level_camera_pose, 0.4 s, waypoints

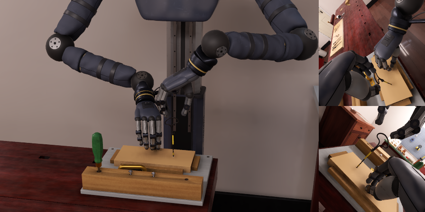R -17 614 1288, 6 92 -38, 14 -38 -91, 1, tips 15 39 124, 21 55 125, 4 55 125, -12 56 122, -27 58 110. L 42 491 1249, 1 100 -1, 99 -1 -14, 29, tips 15 -25 124, 21 -69 126, 4 -69 125, -12 -69 121, -28 -71 109. Base. Camera 652, 0 36 93, 100 1 0
R496653572506592462514462409001t500500500i500500500m500500500r500500500l500500500 L510623562501600499599499486029t500500500i500500500m500500500r500500500l500500500 B500500500

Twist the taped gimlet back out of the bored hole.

R495656572506593463514462408014t500486502m500499500l500501500 L510623560500600500548500412029
